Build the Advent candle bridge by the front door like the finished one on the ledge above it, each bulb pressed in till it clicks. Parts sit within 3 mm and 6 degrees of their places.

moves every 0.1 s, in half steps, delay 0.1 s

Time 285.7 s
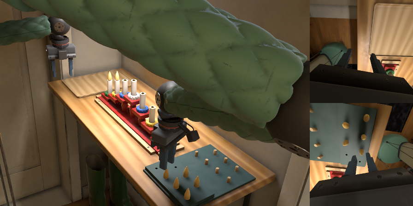C527 R517652451500600500442500419028e549542341 L411643585499600500592500538056e292599542

R496542500
R497536499
R497524499
R497512499
R497502499
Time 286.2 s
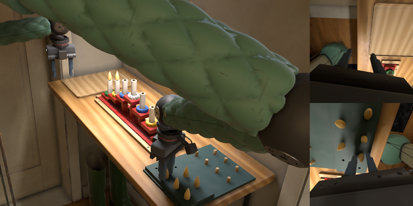C527 R517660451500600500442500418028e548547343 L411643585499600500592500538056e292599542

hold
R497498499500502500472
hold
hold
hold
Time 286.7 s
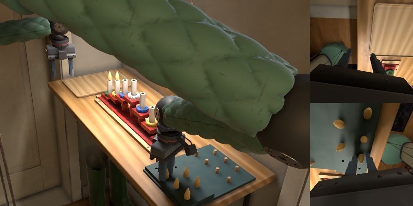C527 R517661451500600500441500419014e548547343 L411643585499600500592500538056e292599542

hold
hold
R497494499
R497484499
R498472501e507488505
R498462501
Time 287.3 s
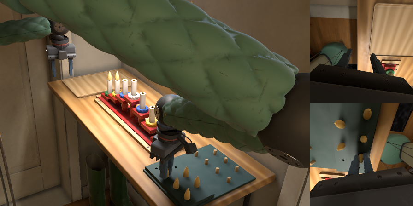C527 R517658451500600500441500419014e548545343 L411643585499600500592500538056e292599543

R496454505
R487444526
R475438553
R463444576
R459450593
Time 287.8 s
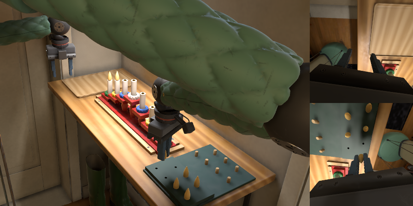C527 R513645461500600500441500419014e550545349 L411643585499600500592500538056e292599543

R457456598
R457462594e506536598
R457462594e505530601
R456462597
R454462598503498501500
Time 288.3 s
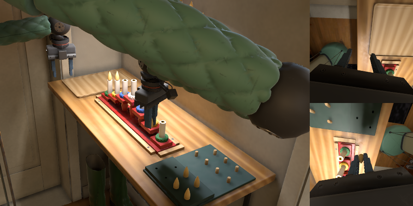C527 R502634487500600500441500419014e552554374 L411643585499600500592500538056e292599542

R455464595
R457464594
R456462597
R459462597
R458464596
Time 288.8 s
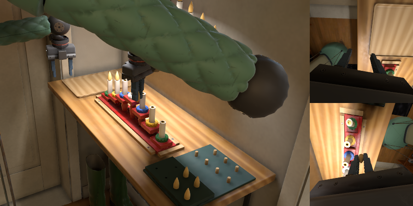C527 R491625513500600500442500419014e549560401 L411643585499600500592500538056e292599542

R457466598
R462472598
R466482602
R471492602
R479508588
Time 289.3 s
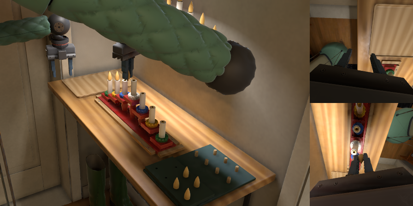C527 R481620541499600500442500419014e540562429 L410643585500600500592500538056e292599542

R485518571499500498500
R492520539
R499516510
hold
hold
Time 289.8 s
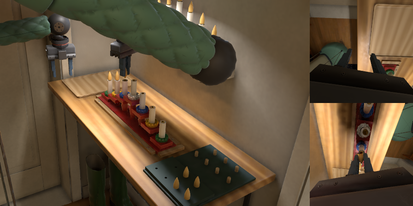C527 R479625551500600499442500419014e536564438 L410643585500600500592500538056e292599542

hold
R499498498
hold
hold
R501498495
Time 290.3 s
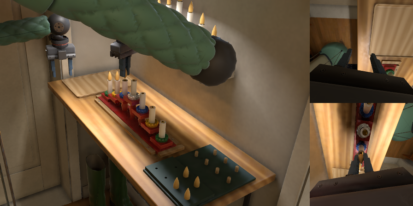C527 R479625551500600499442500419014e536564439 L410643585500600500592500538056e292599542

R503498494
hold
hold
hold
R499502498
